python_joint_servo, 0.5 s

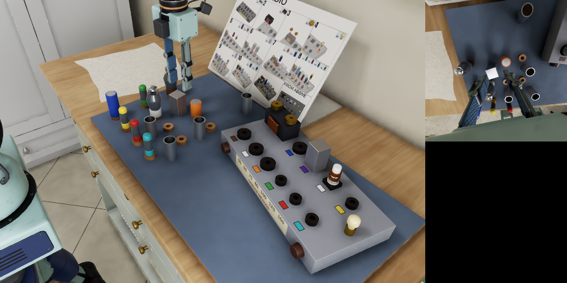R joints -36 30 -23 98 13 55 -1, 505 163 134, 0 0 -100, 16 -99 0, 43. Torso joints 416. Base. Camera 117 -523 600, 44 61 -66, 81 -59 0
arm.servo_j([-0.635, 0.517, -0.399, 1.714, 0.235, 0.955, -0.010])
arm.gripper.move(0.043)
torso.move(0.416)
base.move(0.000, 0.000, 0.000)

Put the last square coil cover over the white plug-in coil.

arm.servo_j([-0.632, 0.542, -0.368, 1.717, 0.239, 0.930, -0.057])
